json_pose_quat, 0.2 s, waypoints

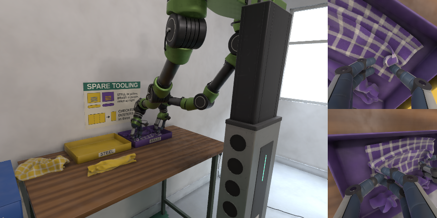R 617 -118 888, 0 39 -92, 2 92 39, 0, tips 0 -5 145, 12 6 146, -12 -2 145. L 630 64 867, 9 -4 -100, -40 91 -8, 29, tips 0 24 145, 12 -22 147, -12 -23 146. Base. Camera -430 777 1344, 73 -66 -21, -66 -75 4
{"right": {"position": [0.617, -0.118, 0.888], "rotation": [0.000, 0.008, 0.980, 0.200], "gripper": 0.000, "thumb": [0.000, -0.005, 0.145], "index": [0.012, 0.006, 0.146], "middle": [-0.012, -0.002, 0.145]}, "left": {"position": [0.630, 0.064, 0.867], "rotation": [0.039, -0.206, 0.977, -0.031], "gripper": 0.029, "thumb": [0.000, 0.024, 0.145], "index": [0.012, -0.022, 0.147], "middle": [-0.012, -0.023, 0.146]}, "base": [0.000, 0.000, 0.000]}

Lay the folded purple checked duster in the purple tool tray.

{"right": {"thumb": [0.000, 0.019, 0.130], "index": [0.012, -0.014, 0.136], "middle": [-0.012, -0.017, 0.136]}, "left": {"position": [0.628, 0.068, 0.867], "rotation": [0.038, -0.205, 0.977, -0.032], "gripper": 0.021, "thumb": [0.000, 0.019, 0.145], "index": [0.012, -0.017, 0.147], "middle": [-0.012, -0.019, 0.146]}}
